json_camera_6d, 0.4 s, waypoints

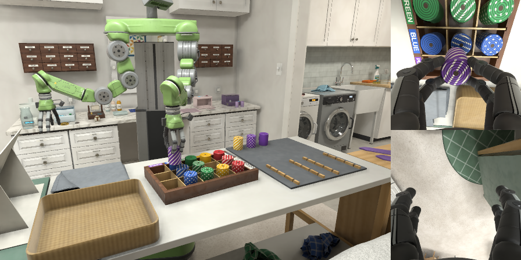R -789 -20 1418, 1 96 27, 13 27 -95, 126, tips 18 -74 147, 18 74 147, -18 74 147, -18 -74 147. L -88 75 1097, 2 96 28, 45 24 -86, 34, tips 19 25 146, 18 -25 146, -18 -25 146, -18 25 146. Base. Camera 535, -1 -96 -27
{"right": {"position": [-0.789, -0.020, 1.418], "rotation": [0.992, -0.049, 0.118, 0.127, 0.270, -0.955], "gripper": 0.126, "thumb": [0.018, -0.074, 0.147], "index": [0.018, 0.074, 0.147], "middle": [-0.018, 0.074, 0.147], "ring": [-0.018, -0.074, 0.147]}, "left": {"position": [-0.088, 0.075, 1.097], "rotation": [0.892, -0.141, 0.429, 0.452, 0.243, -0.859], "gripper": 0.034, "thumb": [0.019, 0.025, 0.146], "index": [0.018, -0.025, 0.146], "middle": [-0.018, -0.025, 0.146], "ring": [-0.018, 0.025, 0.146]}, "base": [0.000, 0.000, 0.000]}

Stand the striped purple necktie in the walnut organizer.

{"right": {"position": [-0.789, -0.020, 1.418], "rotation": [0.992, -0.050, 0.118, 0.127, 0.269, -0.955], "gripper": 0.126, "thumb": [0.018, -0.074, 0.147], "index": [0.018, 0.074, 0.147], "middle": [-0.018, 0.074, 0.147], "ring": [-0.018, -0.074, 0.147]}, "left": {"position": [-0.127, 0.100, 1.070], "rotation": [0.892, -0.133, 0.432, 0.452, 0.236, -0.860], "gripper": 0.020, "thumb": [0.019, 0.017, 0.144], "index": [0.018, -0.013, 0.143], "middle": [-0.018, -0.013, 0.143], "ring": [-0.018, 0.014, 0.143]}, "base": [0.000, 0.000, 0.000]}
